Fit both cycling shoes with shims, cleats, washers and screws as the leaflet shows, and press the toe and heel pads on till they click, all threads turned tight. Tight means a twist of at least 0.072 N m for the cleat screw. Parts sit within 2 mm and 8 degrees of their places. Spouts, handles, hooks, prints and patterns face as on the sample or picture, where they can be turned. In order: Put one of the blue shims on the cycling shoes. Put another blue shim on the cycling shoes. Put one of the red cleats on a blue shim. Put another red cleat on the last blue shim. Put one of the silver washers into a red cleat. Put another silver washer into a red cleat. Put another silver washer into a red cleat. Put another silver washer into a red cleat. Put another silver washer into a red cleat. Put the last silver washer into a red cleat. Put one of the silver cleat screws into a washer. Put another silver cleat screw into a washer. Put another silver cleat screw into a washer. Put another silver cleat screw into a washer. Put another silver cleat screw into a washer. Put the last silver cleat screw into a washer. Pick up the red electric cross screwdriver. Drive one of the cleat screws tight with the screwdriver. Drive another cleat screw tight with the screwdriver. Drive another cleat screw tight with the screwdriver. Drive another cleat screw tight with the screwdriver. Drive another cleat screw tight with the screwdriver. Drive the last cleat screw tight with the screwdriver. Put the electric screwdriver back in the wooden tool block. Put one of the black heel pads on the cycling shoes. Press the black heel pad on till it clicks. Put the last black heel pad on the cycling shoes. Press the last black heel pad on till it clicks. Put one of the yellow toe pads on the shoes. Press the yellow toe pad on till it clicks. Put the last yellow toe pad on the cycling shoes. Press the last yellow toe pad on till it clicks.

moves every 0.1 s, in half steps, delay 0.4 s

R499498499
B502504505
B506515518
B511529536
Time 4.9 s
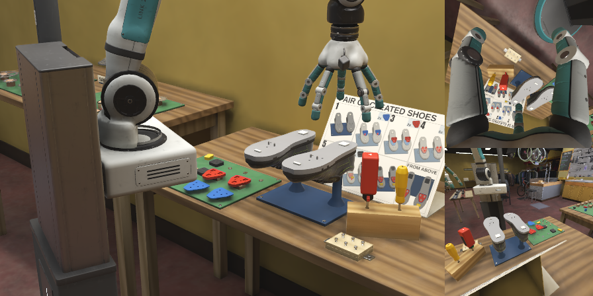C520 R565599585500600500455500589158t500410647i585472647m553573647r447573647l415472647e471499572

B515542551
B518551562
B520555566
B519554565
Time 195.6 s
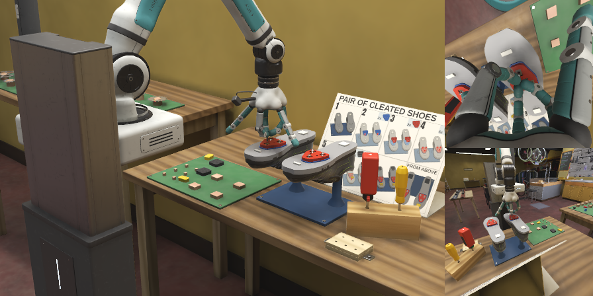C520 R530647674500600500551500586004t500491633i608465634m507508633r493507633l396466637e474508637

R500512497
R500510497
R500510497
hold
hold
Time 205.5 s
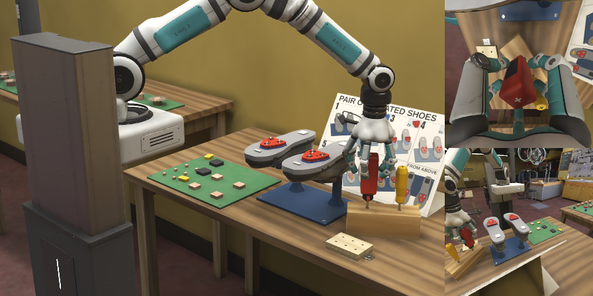C520 R596659634499600500599501483062t500461646i537488647m523531646r477531646l463488646e512538623

Rt500503500i497501500m498498500r502498500l503501500
Rt500506500i493502500m496495500r504495500l506502500
Rt500509500i490503500m494492500r506492500l509503500
Rt500511500i489503500m493491500r506491500l511504500
Ri496501500m495493500r505493500l508503500
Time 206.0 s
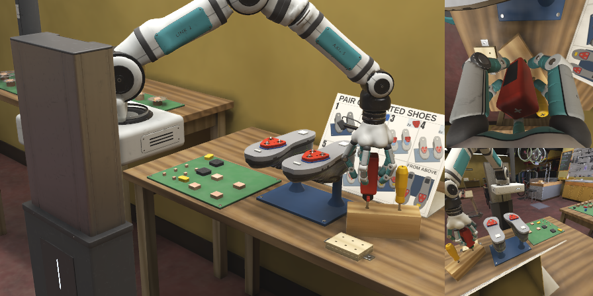C520 R596661634500600500599500483062t500461646i537488647m523531646r477531646l463488646e513540623

Rt500510495i485505492m491487492r509487492l515505492
Rt500526484i465511474m478469474r522470475l534511475
Rt500538470i453515453m471458452r529459454l547515454
Rt500538470i453515454m472459454r528460455l546514455
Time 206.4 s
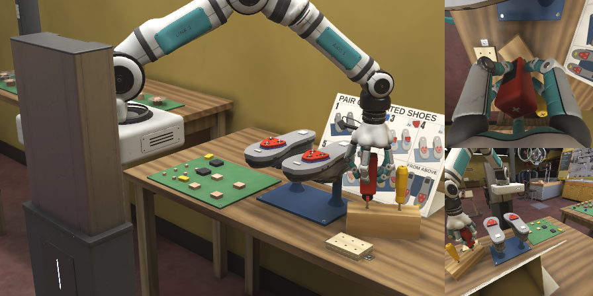C520 R596661634500600500599500483045t500470647i527491647m518525647r482525647l472491647e513539623

Ri454514456m473459456r526460457l546513456
Rt500536472l546512457
hold
Ri454513457m474459456
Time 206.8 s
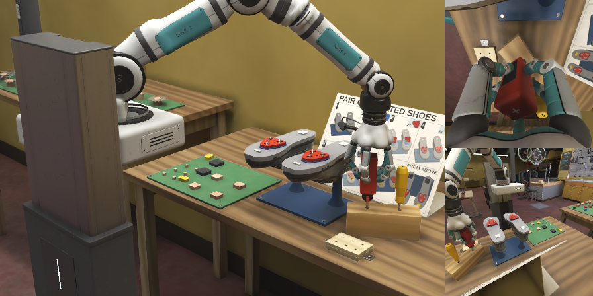C520 R596662634499600500599501483039t500472645i525493644m515523645r486523645l474493645e513540623

hold
hold
R496494499
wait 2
R497486500m475458456r525459457
R497474500
R497454500
R497438500
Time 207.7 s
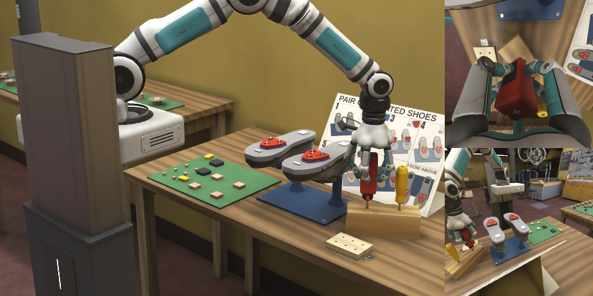C520 R596661634500600500599500483039t500473644i525493644m514523645r486523645l474493644e513539623

R497414500
R494402500
R486396509t500537472r524459458l546512457
R475398517
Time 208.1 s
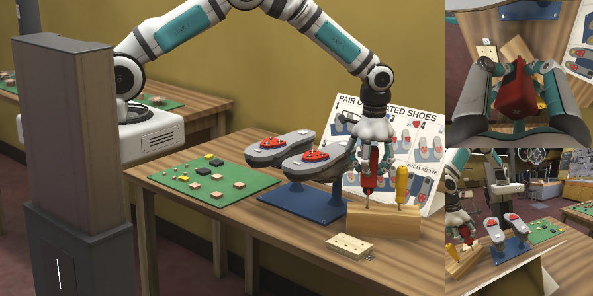C520 R596653634500600500599500483039t500472644i525493644m515523645r486523644l474493644e510535623

R463400528
R453406535
R444414543m476458457r523459458
R438422548
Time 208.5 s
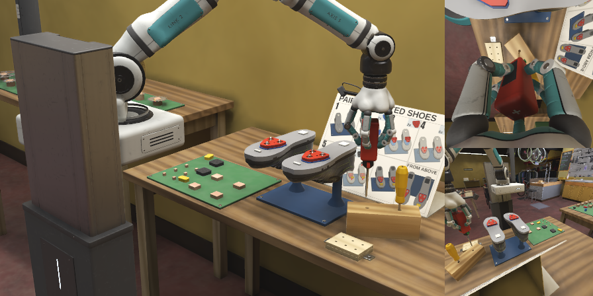C520 R594635635500600500599500483039t500472644i525493644m514523645r486523644l474493644e505528622

R431434555
R424446560
R420460561
R418470562
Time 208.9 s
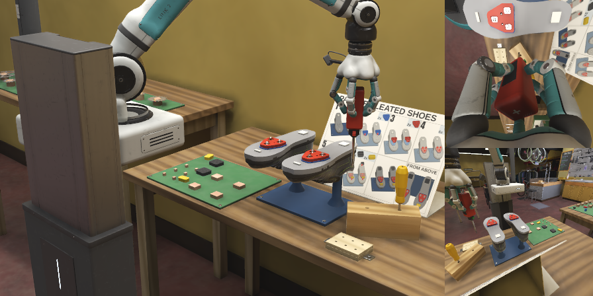C520 R583614644500600500599500483039t500472644i525493644m514523645r486523644l474493644e489514625

R417480564
R415488565i454513456m477458457
R413494565
R414498564
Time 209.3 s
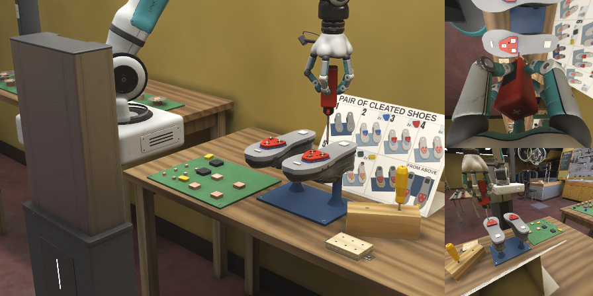C520 R566606658500600500599500483039t500472644i525493644m514523645r486523644l474493644e476507627

R417500564
R422502561m478458457r522459459l546512456
R438506548
R458508531
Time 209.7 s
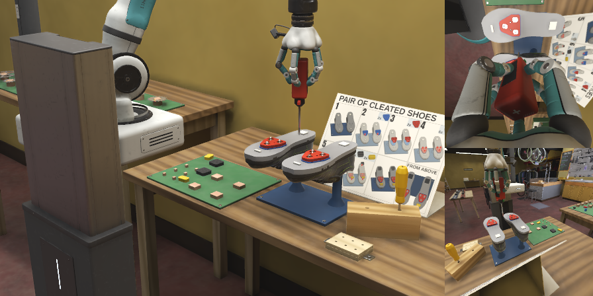C520 R550605670500600500599500483039t500472644i525493644m515523645r486523644l474493644e467503628

R476506516
R490504504
hold
R500498497
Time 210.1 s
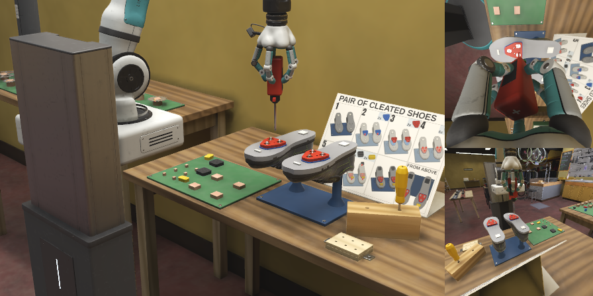C520 R534607683500600499599500483039t500472644i525493644m515523645r486523644l474492644e459501629

Rm479457458r521459460
hold
hold
hold
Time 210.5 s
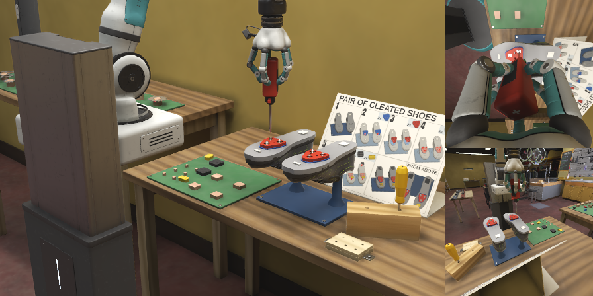C520 R533608684500600500599500483039t500472644i525493644m515523645r486523644l475492644e459501629

R499498496
R500500494
hold
Rt500537472i453513456r520458460
hold
R500496497
Rm480457459
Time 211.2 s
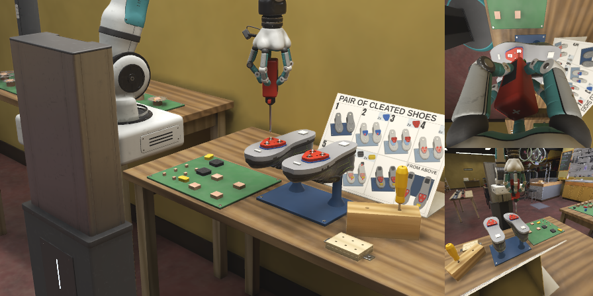C520 R533608684500600500599500483039t500472644i525493644m515523645r486523644l475492644e459501629

hold
hold
Rr519458461
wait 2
R500506497
R500514497
R500516497
R500514497m481457460l547512456
R499512496
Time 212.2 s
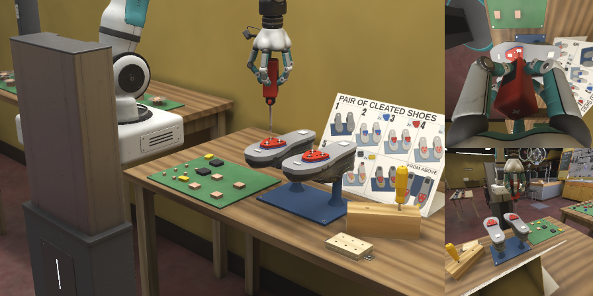C520 R533608684500600500599500483039t500472644i525493644m515523645r485522644l474492644e459501629

R497510497
R499514499r518458462
R499518499
hold
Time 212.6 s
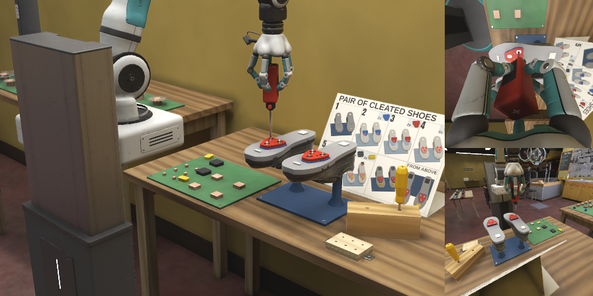C520 R534612683500600500599500483039t500472644i525492644m515523645r485522644l475492644e461502630

R497518497t500537473i454514456m473460456r527461457l545515457
hold
hold
R499518496
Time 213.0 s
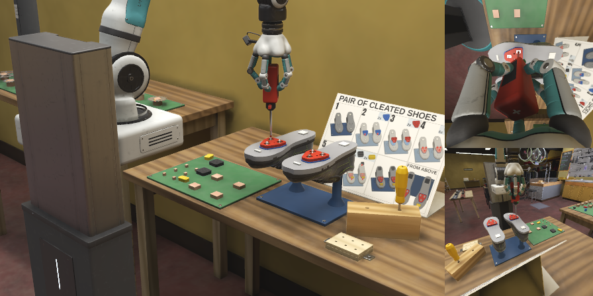C520 R534612684500600500599500483039t500472644i525492644m515522645r485522644l475492644e461502631

R499518496i454514456l545512458
hold
R497518497
hold
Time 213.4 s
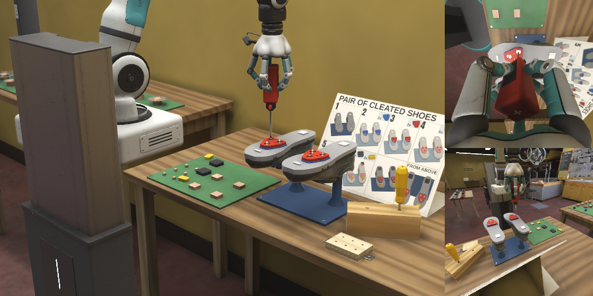C520 R534613684501600500599500483038t500472644i525493644m515523645r487523644l475494644e461502631

R497518497
hold
hold
R499518496
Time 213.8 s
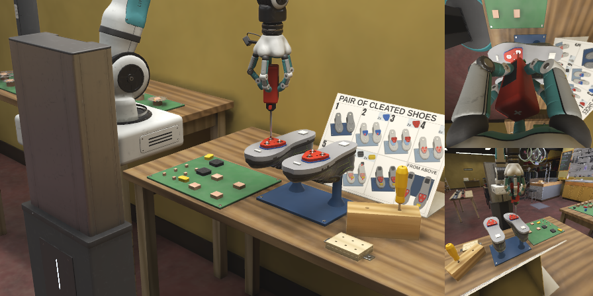C520 R534613684500600500599500483038t500472644i525493644m515523645r487523644l475493644e461502631

hold
R497518497
R497518497
hold
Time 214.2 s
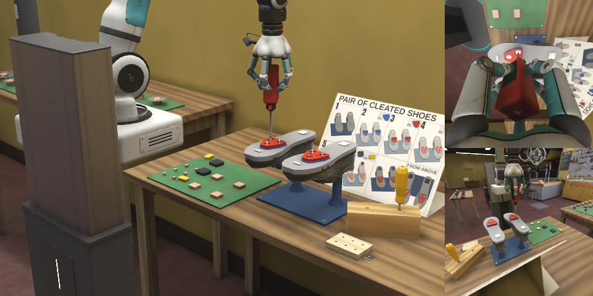C520 R534613684500600500599500483038t500472644i525493644m515523645r487523644l475493643e461502631

R499518496
hold
R497520497
hold
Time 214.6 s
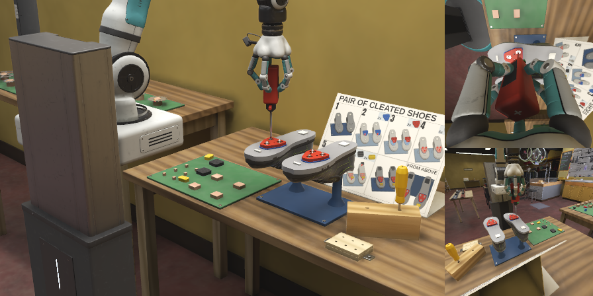C520 R534613684500600500599500483038t500472644i525493644m515523645r487523644l475493643e461502631

hold
hold
hold
hold
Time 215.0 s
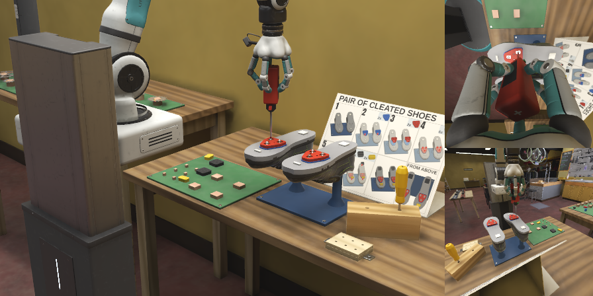C520 R534613684500600500599500483038t500473644i525493644m515523645r487523644l475493644e462502631

Rl545508459
Rr517457459l544505460
hold
hold
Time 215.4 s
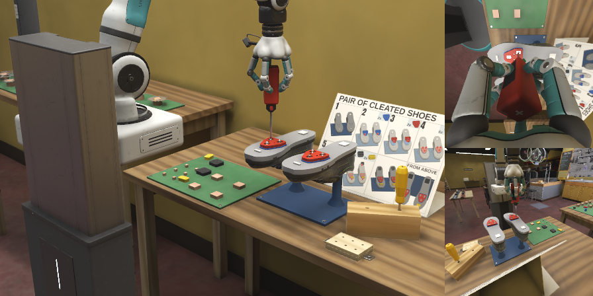C520 R534614684500600500599500485038t500473643i526489644m520520644r495526643l476498642e462502631

R500506497499498499500
R500496497499488499500
R500490497499480499500
R500484497500478500500
R500474497500482500500r518459459l544508459
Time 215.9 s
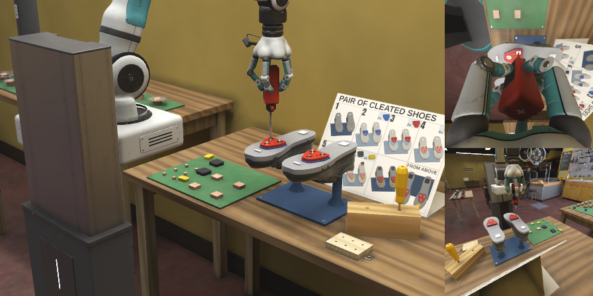C520 R534614684500600501599500485038t500473643i527488644m521519644r497526642l477499642e462502631

R499468496501488499500
R499478496i452516455m470461456l544509458
R500490497
hold
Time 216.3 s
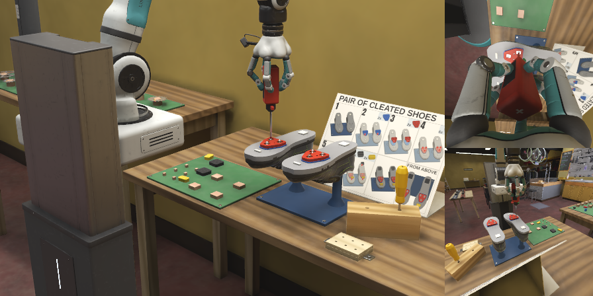C520 R534613684500600500600500498038t500472644i527490645m518521645r494525643l476496643e461502631

hold
R494498489500506500500i452516455m471461456r519460459l543510458
R490496479500512500500
R487496468500520500500
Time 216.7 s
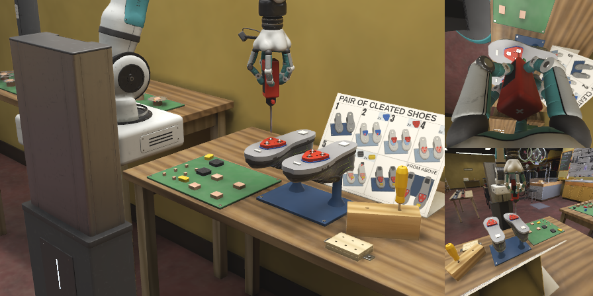C520 R534609684500600501600500504038t500472644i527489644m519521645r495525643l476497643e460501629

R484496459500526500500
R486498463500522500500
R490498473500516500500
R494498486i452515455r518460460l543510458
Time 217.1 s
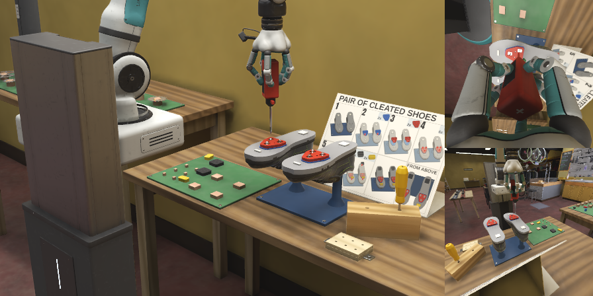C520 R533609681500600500600500498038t500473644i527489645m519520645r495525642l476497643e457500627

hold
hold
hold
Rm471460456r517460461l543510458
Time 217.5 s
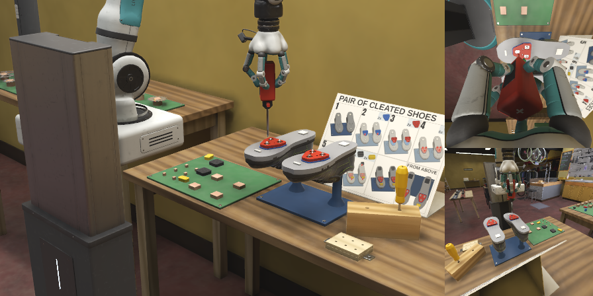C520 R530609675500600500599500483038t500473644i527489644m519520645r496525642l476497643e454499625

hold
hold
R499504499
R497512497
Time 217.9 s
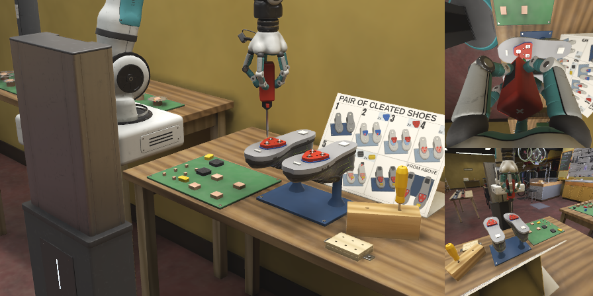C520 R530609675500600500599500483038t500472644i527489644m519520645r497525642l476498643e454499625

R497514497
R500514497
R500512497
R499510496
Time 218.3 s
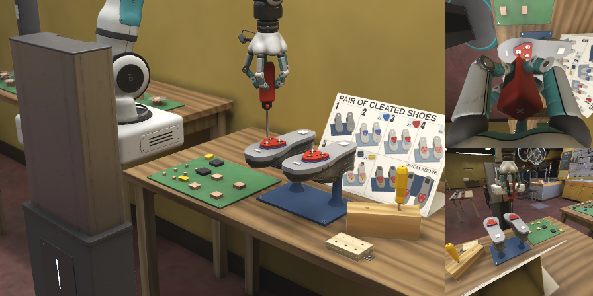C520 R530610675500600500599500483038t500472644i527489645m520520645r497525642l477498643e455499625

R497514497
R497518497
R500518497i451515455m471461456r514460463l542509460
Ri452519455m466464456r513459462l543504462
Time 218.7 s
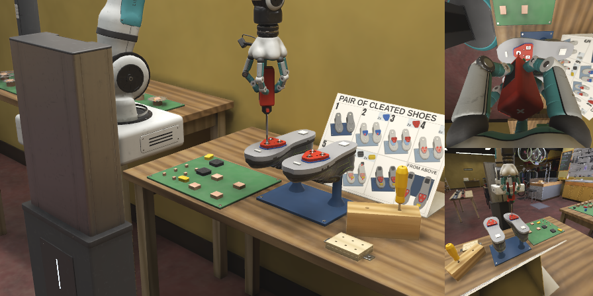C520 R530612675500600500599500483038t500473643i527488644m520520644r498525642l477498642e456500626

hold
R499518496
hold
hold
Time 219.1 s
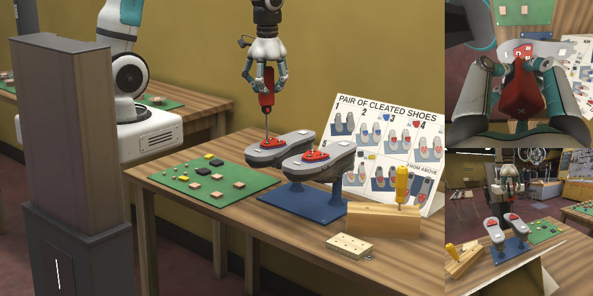C520 R530613675500600501599500483038t500473643i527488644m521519644r499525641l477499642e456500626

R499518496
hold
R499520496
hold
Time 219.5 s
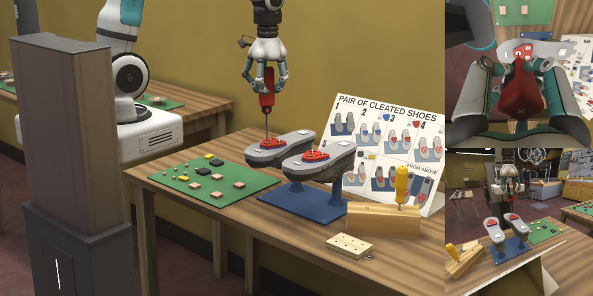C520 R530613675500600501599500483038t500473643i527488645m520520644r498525642l477499642e456500626

hold
hold
hold
R499520496
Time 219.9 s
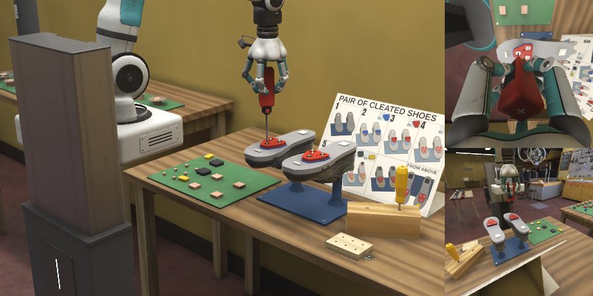C520 R530613675500600501599500483038t500473643i527488644m520520644r498525642l477498642e456500626

hold
hold
hold
R500520497
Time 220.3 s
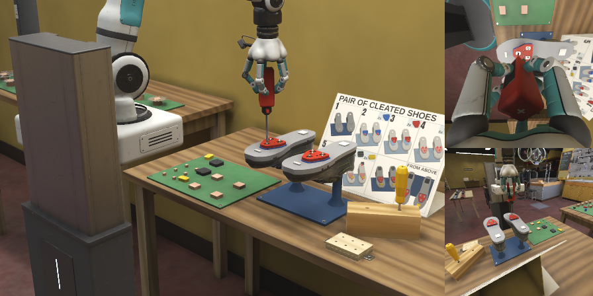C520 R530613675500600501599500483038t500473643i527488644m520520644r498525642l477498642e456500626

hold
hold
hold
R499518496
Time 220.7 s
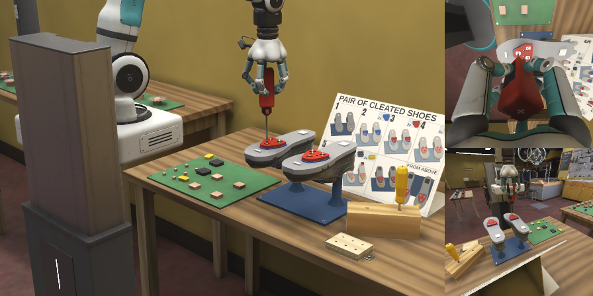C520 R530614675500600501599500483037t500473643i527489644m519520644r498524641l477498642e456500626

hold
hold
R499518496
hold
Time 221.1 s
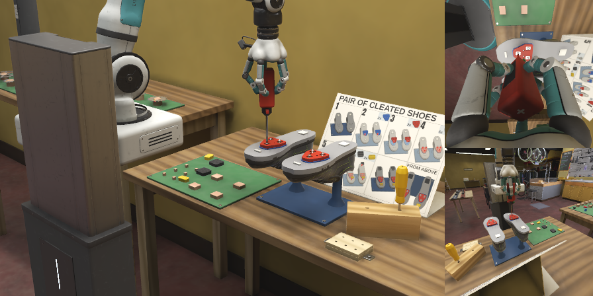C520 R530614675500600501599500483037t500473643i527489644m519520644r498524641l477498642e457500626

hold
hold
hold
R499506496497496500500
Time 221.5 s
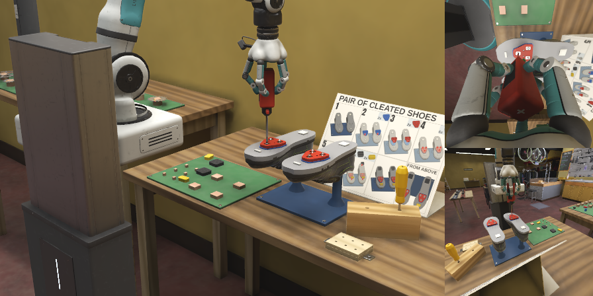C520 R530614675500600501599500484038t500473643i527488644m521519644r500525641l477500642e457500626

R500496497497488500500
R501490499499482499500
R500484497501478499500m467463456l543504460
R500474497501480499500
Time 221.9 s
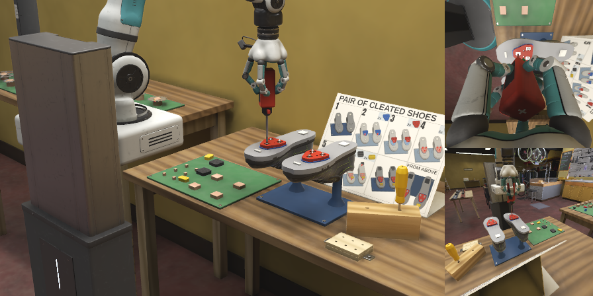C520 R530614675500600501599500485038t500473643i527487644m522519644r501525641l477501642e457500626

R499468496499488499500i452517455m469462456r514460461l544506459
R500478497
R500490500500498500500
Rm469462456r514460462l543507459
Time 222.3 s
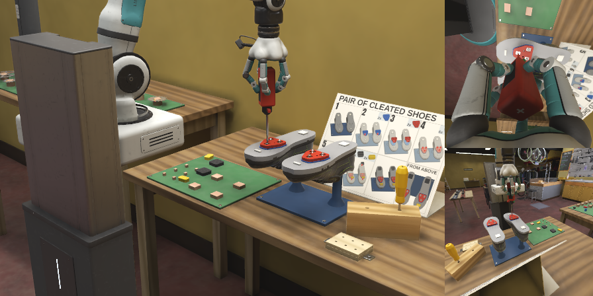C520 R530612675500600500600500500037t500472644i527489645m519520644r499524641l477498643e456500626

hold
R500496497500502500500
R507496499500506500500
R516498504500512500500
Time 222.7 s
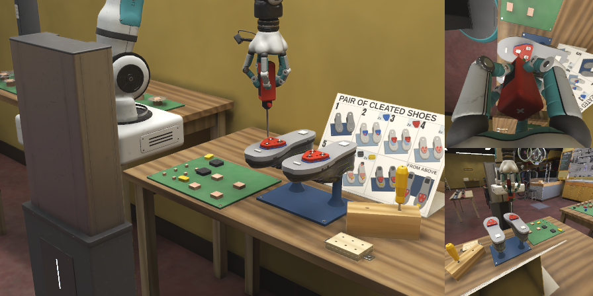C520 R530609675500600500600500504037t500472644i527488645m520520644r499524641l477499642e455499625

R530498510500520500500i452516456m470462457r515460462l543508459
R538498515500526500500
R533498513501522499500
R521498507501516499500
R510496501
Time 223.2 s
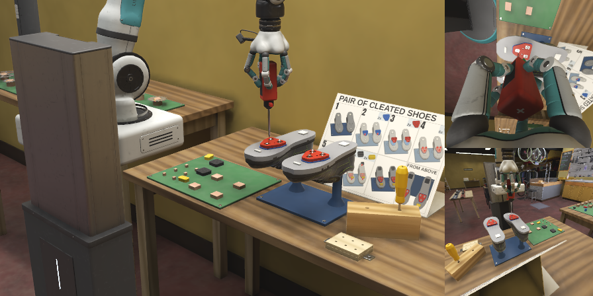C520 R532609676500600499600500497037t500472644i527488645m520520644r499524641l477499642e458500627

hold
hold
Rm470461457r515461462l543509459
hold
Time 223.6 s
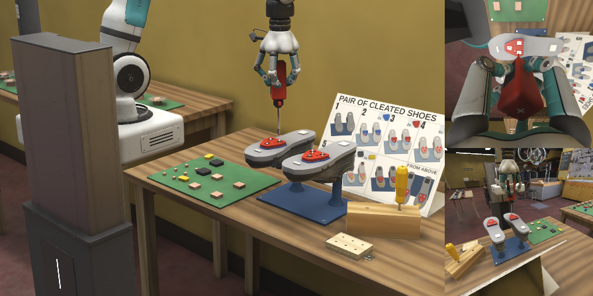C520 R539609679500600500599500484038t500472644i527488645m520520644r500525641l477499642e461501629

hold
hold
hold
R499504496
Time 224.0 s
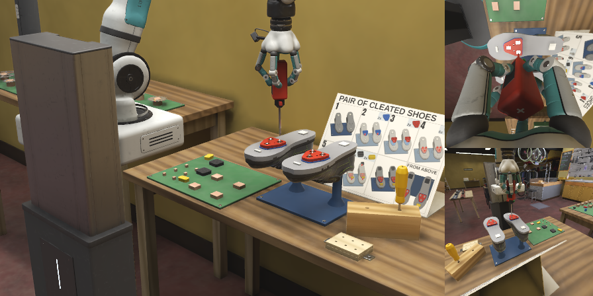C520 R539609679500600500599500483038t500473644i527488645m520520644r500525641l477499642e462502629

R499512496
R499514496501500501500
R499514499
R499512499
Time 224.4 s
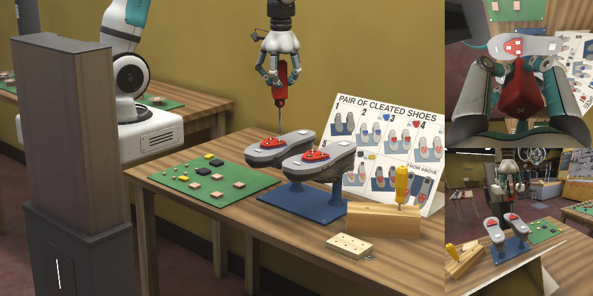C520 R539609679500600500599500483038t500473644i527487645m521519644r501525641l477500642e462502629

R497512497
R499514496
R500518497i451517455r512461464l542507460
hold
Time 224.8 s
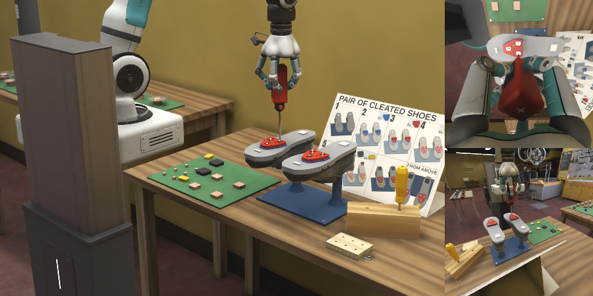C520 R539612679500600500599500483038t500473643i527487645m521519644r501525641l477500642e463502630

Ri452520454m465465456r509459464l542501462
R500518494
hold
R499518496
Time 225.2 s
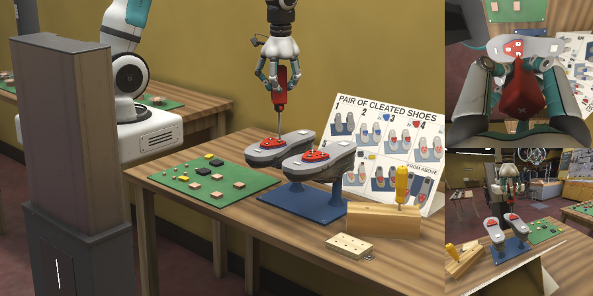C520 R539613679500600501599500483038t500473643i527486645m523518644r503525640l478502641e464502630

hold
R499518496
R499518496
hold
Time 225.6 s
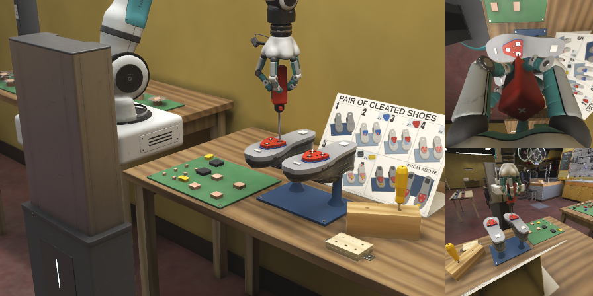C520 R539613679500600501599500483038t500472643i527487645m522519644r502524640l478501641e464502630

R499518496
hold
R499520496
hold
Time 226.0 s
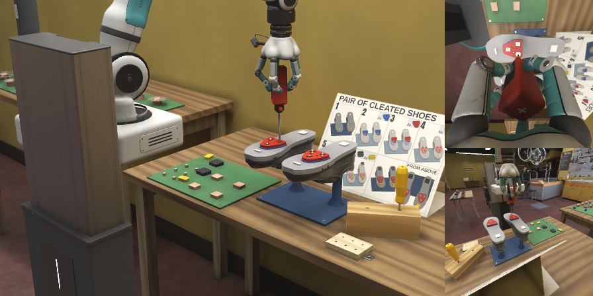C520 R539613679500600501599500483038t500472643i527487645m522519644r502524640l478501641e464502630

hold
hold
hold
R499520496
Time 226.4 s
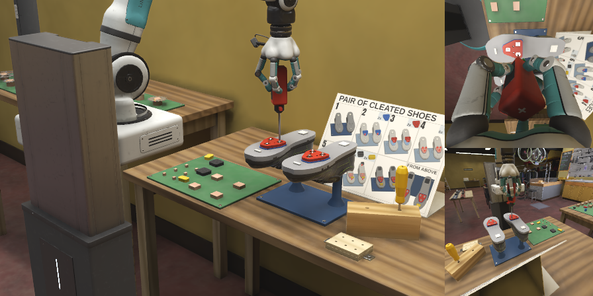C520 R539613679500600501599500483038t500473643i527487645m522519644r502524640l478501641e464502630

hold
hold
hold
R499520496
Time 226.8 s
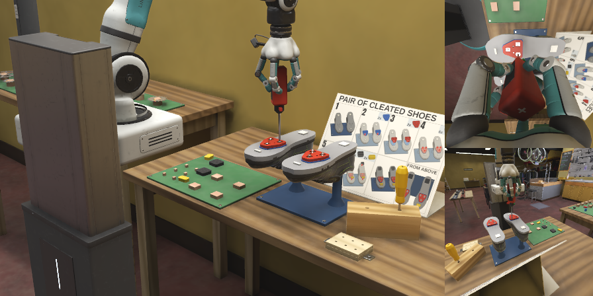C520 R539613679500600501599500483038t500473643i527487645m522519644r502524640l478501641e464502630

hold
hold
hold
hold
